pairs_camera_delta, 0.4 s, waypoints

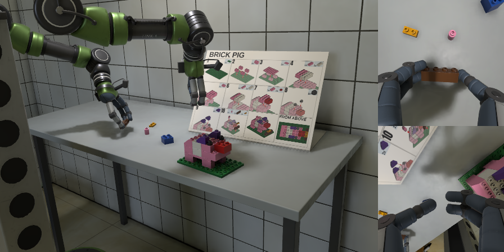R 20 -64 1051, 5 95 31, 19 30 -94, 14, tips 0 -16 129, 12 15 130, -12 15 130. L -231 -17 1233, 46 85 25, -9 33 -94, 55, tips 0 37 145, 12 -33 146, -12 -39 146. Base. Camera 1138, -6 -95 -31

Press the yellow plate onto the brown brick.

R: position x=+0 y=+0 z=+0 rotation rx=+0.0 ry=+0.0 rz=+0.1 grip=-1 thumb thumb_x=+0 thumb_y=+0 thumb_z=+0 index index_x=+0 index_y=+0 index_z=+0 middle middle_x=+0 middle_y=+0 middle_z=+0 | L: position x=-3 y=-9 z=+0 rotation rx=+3.3 ry=-7.7 rz=-37.4 grip=-15 thumb thumb_x=+0 thumb_y=-11 thumb_z=-1 index index_x=+0 index_y=+5 index_z=-1 middle middle_x=+0 middle_y=+14 middle_z=-2
